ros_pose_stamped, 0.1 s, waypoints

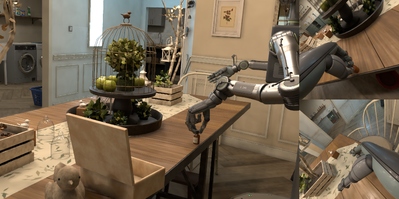R 617 -578 195, 59 69 -43, 65 -72 -26, 114, tips 18 -13 147, 25 124 148, 5 125 149, -15 125 145, -33 123 122. L 368 508 66, -1 1 -100, -97 -23 1, 7, tips 18 -41 147, 28 -65 148, 7 -68 148, -12 -51 67, -26 -49 61. Camera -90 1992 499, 43 -88 -19, -89 -44 6
right_pose: {position: {x: 0.6169, y: -0.5783, z: 0.1948}, orientation: {x: -0.812, y: -0.239, z: -0.446, w: 0.291}}
right_gripper: {position: 0.1142}
right_thumb: {thumb_x: 0.0178, thumb_y: -0.0126, thumb_z: 0.1470}
right_index: {index_x: 0.0251, index_y: 0.1241, index_z: 0.1484}
right_middle: {middle_x: 0.0047, middle_y: 0.1246, middle_z: 0.1491}
right_ring: {ring_x: -0.0149, ring_y: 0.1251, ring_z: 0.1447}
right_little: {little_x: -0.0334, little_y: 0.1230, little_z: 0.1224}
left_pose: {position: {x: 0.3683, y: 0.5077, z: 0.0659}, orientation: {x: -0.784, y: 0.621, z: 0.004, w: 0.000}}
left_gripper: {position: 0.0075}
left_thumb: {thumb_x: 0.0181, thumb_y: -0.0412, thumb_z: 0.1473}
left_index: {index_x: 0.0277, index_y: -0.0646, index_z: 0.1483}
left_middle: {middle_x: 0.0072, middle_y: -0.0682, middle_z: 0.1478}
left_ring: {ring_x: -0.0119, ring_y: -0.0512, ring_z: 0.0667}
left_little: {little_x: -0.0260, little_y: -0.0494, little_z: 0.0605}

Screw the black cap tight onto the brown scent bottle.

right_pose: {position: {x: 0.6174, y: -0.5773, z: 0.1952}, orientation: {x: -0.812, y: -0.239, z: -0.446, w: 0.291}}
left_pose: {position: {x: 0.3683, y: 0.5092, z: 0.0631}, orientation: {x: -0.657, y: 0.754, z: 0.001, w: 0.001}}
left_gripper: {position: 0.0000}
left_thumb: {thumb_x: 0.0191, thumb_y: -0.0600, thumb_z: 0.1413}
left_index: {index_x: 0.0260, index_y: -0.0569, index_z: 0.1452}
left_middle: {middle_x: 0.0073, middle_y: -0.0596, middle_z: 0.1441}
left_ring: {ring_x: -0.0123, ring_y: -0.0502, ring_z: 0.0672}
left_little: {little_x: -0.0249, little_y: -0.0480, little_z: 0.0619}
